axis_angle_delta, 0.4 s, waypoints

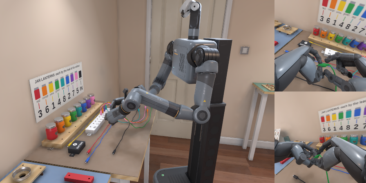R 537 117 146, 33 70 -64, 94 -28 18, 7, tips 25 32 122, 25 66 125, 6 44 75, -13 40 66. L 550 141 125, -9 -70 -71, -95 -15 26, 0, tips 17 -35 107, 25 -56 109, 6 -45 64, -14 -43 57. Base. Camera 597 1139 617, -17 -93 -31, -98 17 1

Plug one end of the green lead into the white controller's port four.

right position: -0.3 -0.2 0.0; rotation: -0.22 0.33 0.92 0.2; gripper: 1.3; thumb: -0.1 -0.7 0.1; index: 0.0 0.1 -0.1; middle: 0.0 0.0 0.0; ring: 0.0 0.0 0.0
left position: 0.0 -0.1 0.1; rotation: 1.00 0.02 -0.02 0.7; gripper: 0.0; thumb: 0.3 -0.8 -0.3; index: -0.1 0.7 -0.4; middle: 0.0 0.1 0.1; ring: 0.0 0.0 0.0
base: 0.0 0.0 0.0
